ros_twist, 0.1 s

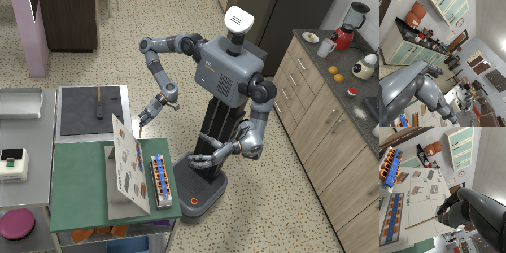R 462 -161 1098, 57 -30 -77, 80 40 44, 0, tips 16 42 123, 24 54 125, 6 44 65, -13 42 58. L 556 217 1363, 34 -93 -16, -92 -36 14, 96, tips 17 13 122, 29 -106 123, 6 -107 125, -18 -107 121. Base. Camera 1258 572 2351, -58 -33 -75, -65 74 17

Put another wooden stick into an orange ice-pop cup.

right_twist: {linear: {x: 0.068, y: 0.223, z: 0.033}, angular: {x: 0.01, y: 0.00, z: -0.09}}
right_gripper: {position: 0.000}
right_thumb: {thumb_x: 0.000, thumb_y: 0.000, thumb_z: 0.000}
right_index: {index_x: 0.000, index_y: 0.000, index_z: 0.000}
right_middle: {middle_x: 0.000, middle_y: 0.000, middle_z: 0.000}
right_ring: {ring_x: 0.000, ring_y: 0.000, ring_z: 0.000}
left_twist: {linear: {x: 0.000, y: 0.000, z: 0.000}, angular: {x: 0.00, y: 0.00, z: 0.00}}
left_gripper: {position: 0.096}
left_thumb: {thumb_x: 0.000, thumb_y: 0.000, thumb_z: 0.000}
left_index: {index_x: 0.000, index_y: 0.000, index_z: 0.000}
left_middle: {middle_x: 0.000, middle_y: 0.000, middle_z: 0.000}
left_ring: {ring_x: 0.000, ring_y: 0.000, ring_z: 0.000}
cmd_vel: {linear: {x: 0.000, y: 0.000}, angular: {z: 0.00}}
